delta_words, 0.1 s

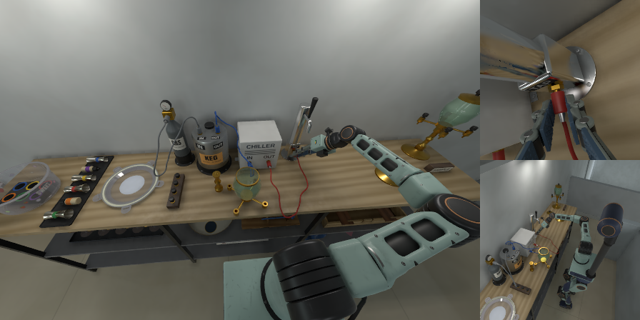R 313 614 620, -44 79 43, 89 46 6, 19. Base. Head -5 47. Camera 685, 0 73 68, 100 0 0

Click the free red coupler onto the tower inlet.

R left 1 up 2 away 16 tipaway 2 cw 1 close 19 B500500500
